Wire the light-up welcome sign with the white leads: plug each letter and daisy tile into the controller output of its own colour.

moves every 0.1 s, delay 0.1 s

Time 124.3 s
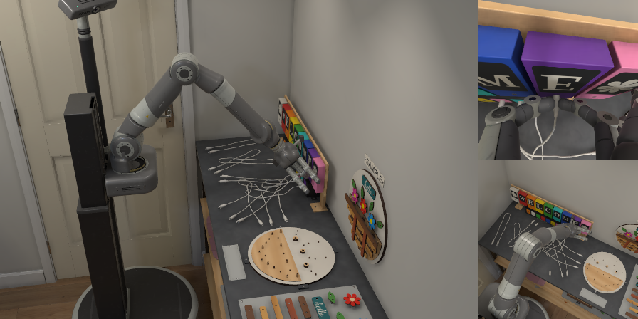C530 R575794714567574502513491401004t500482659i530626655m500509661r470624657e455677710

R501500498t500511493m500482488r500502498
R500500499t500501499m500498499r500501500
Rt500499500m500501500
R499499499t500497500m500503500
R492494499500500501500t500496500m500505500r500499501
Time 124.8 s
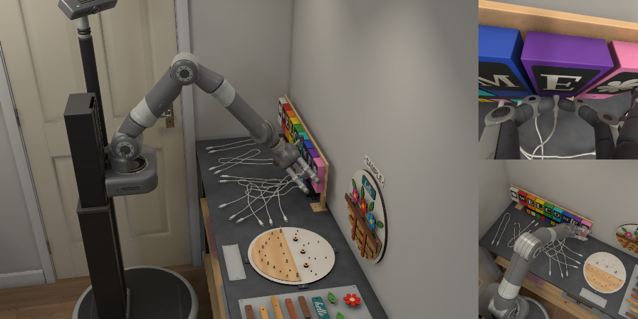C530 R575794714567574502512491401005t500481659i530626655m500510660r470624657e455676710

R484488499500500503500t500493500m500510500
R477482498500501505500t500495500i500499501m500510500r500501500
R472481495499502508500t500498500m500507500
R469483494499504509500t500500499
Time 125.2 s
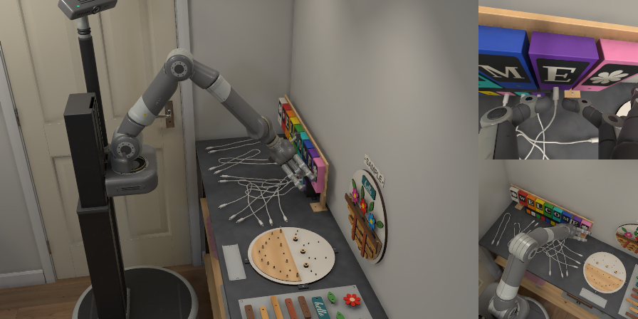C530 R568790713564577501512492401018t500476659i530626656m500518660r470624658e449672713

R467486492499507509500
R466490489499511508500t500501500e475491526
R463495487499517505500t500501500e476492524
R464499486499520503500e478494524
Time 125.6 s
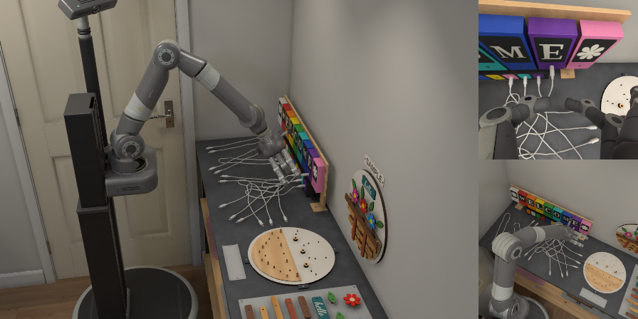C530 R553784709554584495503492400022t500476658i530625656m500521661r470624658e437667723

R470502488499519501500e483499528
R476504489499518500500e487504531
R477505489498518500500e489507533
R476506487498521499500e491512541
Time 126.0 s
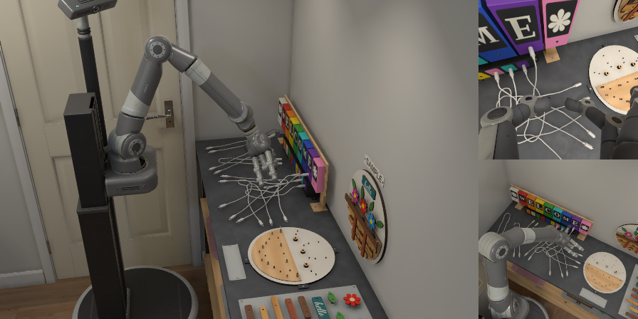C530 R539784703549585480475492404021t500477658i530625656m500521661r470623658e429665734

R477507486498526498500e494519550
R486509488498528498500e504530555
R499512489497529499500e517541555
R512514490497529499500
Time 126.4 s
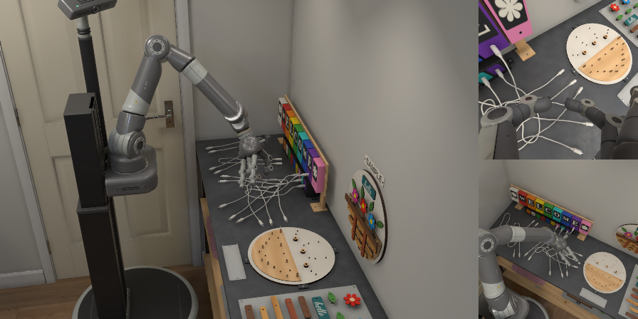C530 R530787697540583462441492420021t500477658i530625656m500521661r470623658e427673753

R523515492497527499500
R528516494497525500500
R530519493498525500500
R530522492498525499500
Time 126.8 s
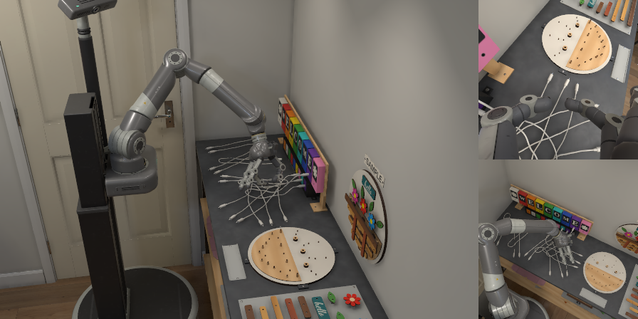C530 R538793693521581445413490451021t500477658i530625656m500521661r470623658e443696770

R524526491498520499500
R517530491499513500500
R510532491500507500500
R505531491
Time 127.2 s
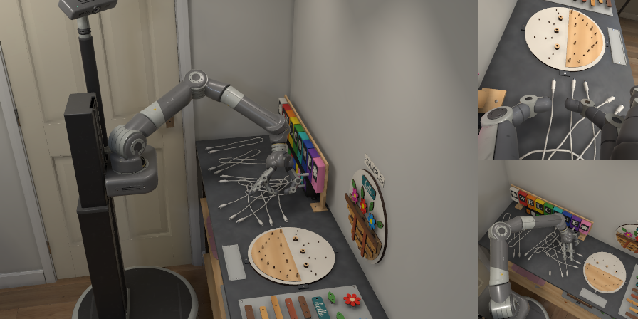C530 R548805689503579439402489481021t500477658i530625656m500521661r470623658e461718769

R501518494
R500505499
hold
hold
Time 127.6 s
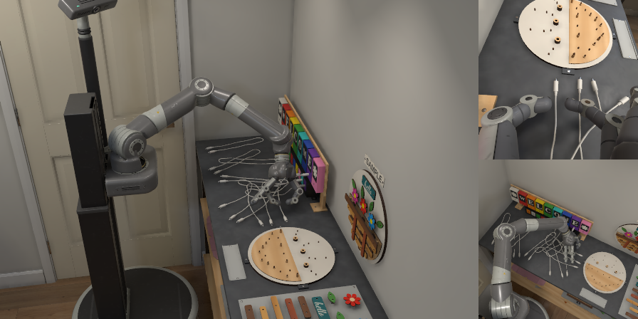C530 R549814687502579439402489483021t500477658i530625656m500521661r470623658e464724768

hold
hold
R499499501
hold
R500499501
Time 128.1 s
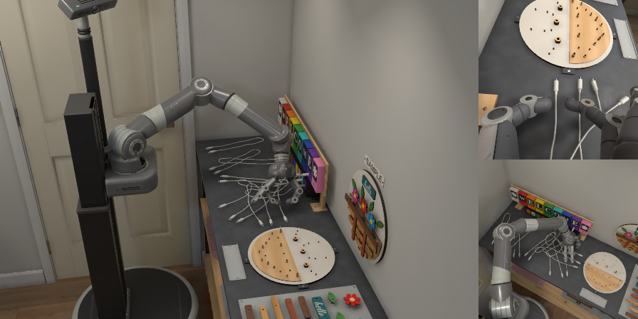C530 R549813687502579439402489483021t500477658i530625656m500521661r470623658e464723768

hold
hold
R500501498
R501509491
R502517484
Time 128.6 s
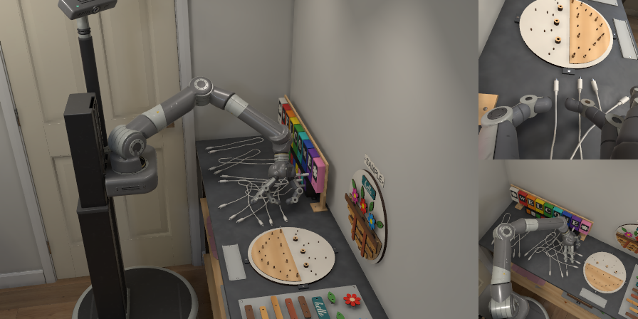C530 R550815686502579439402489483021t500477658i530625656m500521661r470623658e465724767

R503519484
R502518488500499500500
R501516492
R500514495
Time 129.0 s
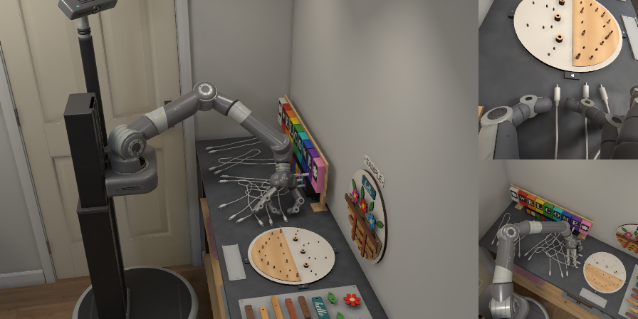C530 R550822680502579439402489482021t500477658i530625656m500521661r470623658e468728765

R500507498
hold
R499501499
hold
Rt500503501m500495500
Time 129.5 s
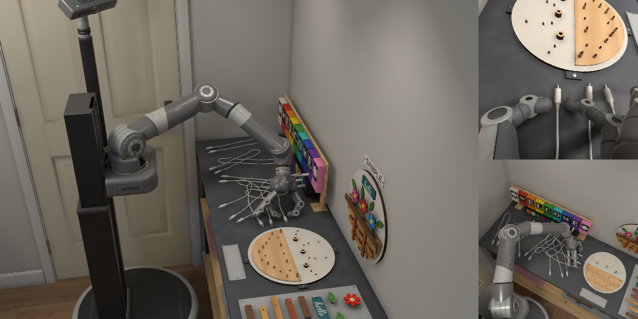C530 R551825680503579439402489482020t500477657i530625656m500521661r470623658e469730764

R499501499500500500500t500504501
Rm500494500
Rt500503500m500494499
R500501500t500503500m500494499
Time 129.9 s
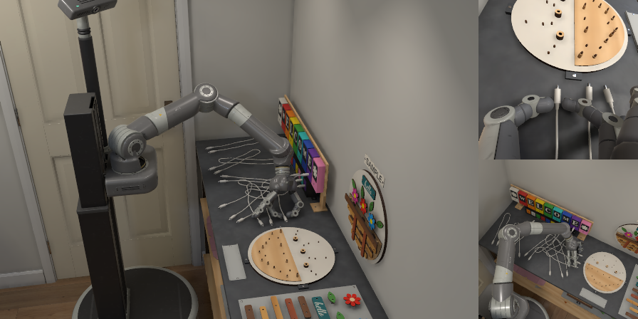C530 R550825679503579439402490482012t500481658i530625656m500516661r470623658e469730764

Rt500503500m500495500
Rt500504500m500495500
Rt500504500m500495500
R499501501t500502499i500499502m500494497r500500499
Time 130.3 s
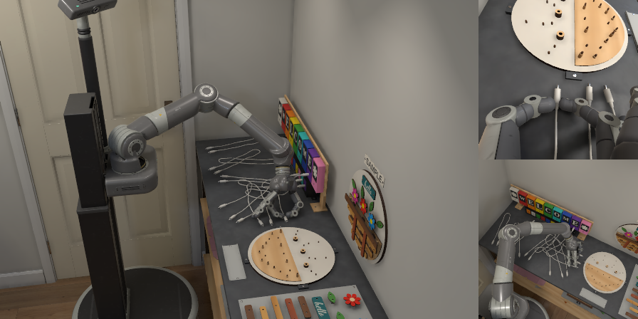C530 R551825679503579439402490482005t500483658i530625656m500511661r470623658e469730764

Rt500503498i500496504m500494496r500499501
R500501500t500505497i500493506m500491495r500498502
R500497500i500495504r500498502
R500492500
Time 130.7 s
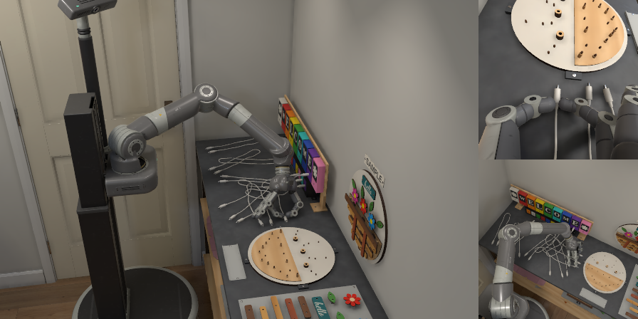C530 R550824680502579439402489482004t500483658i530617664m500511661r470622660e469729764

R500488500t500506497i500502498m500490494r500497502
R500487500t500507497i500502498m500489494r500497503e498489498
R500488500t500507496i500501499m500488493r500496503
R500490500t500508496i500500499m500487493r500492506
